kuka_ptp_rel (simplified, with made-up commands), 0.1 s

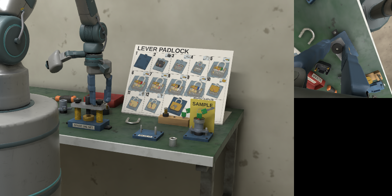R joints -7 36 119 -1 24 -46, 495 53 103, 0 0 -100, -80 60 0, 35. Torso joints 248. Base. Camera -743 -943 518, 82 51 -25, 53 -85 1

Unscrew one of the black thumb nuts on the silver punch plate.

PTP_REL {A1 -0.01, A2 0.22, A3 -0.53, A4 0.19, A5 0.51, A6 6.36}
GRIP(24.3)
